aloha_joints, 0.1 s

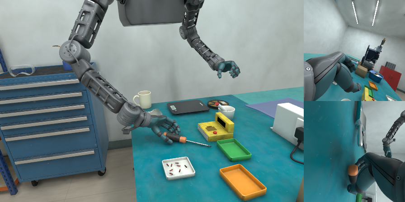R joints 12 38 -56 75 -61 42 8, 391 -119 767, 58 50 -64, -65 76 0, 47, tips 15 16 124, 21 78 125, 4 78 125, -12 78 122. L joints -56 19 8 115 -18 31 89, 291 257 968, 56 -73 -39, -82 -42 -40, 44, tips 14 -17 124, 21 -76 126, 4 -76 126, -13 -77 121. Torso joints 511. Base. Camera 984 -450 1196, -86 36 -35, 41 91 -6
[-0.969, 0.327, 0.146, 2.009, -0.322, 0.536, 1.559, 0.46, 0.014, -0.017, 0.124, 0.021, -0.076, 0.126, 0.004, -0.076, 0.126, -0.013, -0.077, 0.121, 0.215, 0.665, -0.974, 1.301, -1.062, 0.740, 0.136, 0.49, 0.015, 0.016, 0.124, 0.021, 0.078, 0.125, 0.004, 0.078, 0.125, -0.012, 0.078, 0.122, 0.511, 0.000, 0.000, 0.000]

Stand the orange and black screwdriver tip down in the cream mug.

[-0.970, 0.328, 0.146, 2.010, -0.322, 0.536, 1.559, 0.47, 0.015, -0.016, 0.124, 0.021, -0.076, 0.126, 0.004, -0.076, 0.125, -0.013, -0.076, 0.121, 0.216, 0.665, -0.975, 1.303, -1.065, 0.737, 0.138, 0.46, 0.015, 0.018, 0.124, 0.022, 0.076, 0.125, 0.004, 0.076, 0.125, -0.012, 0.075, 0.122, 0.511, 0.000, 0.000, 0.000]
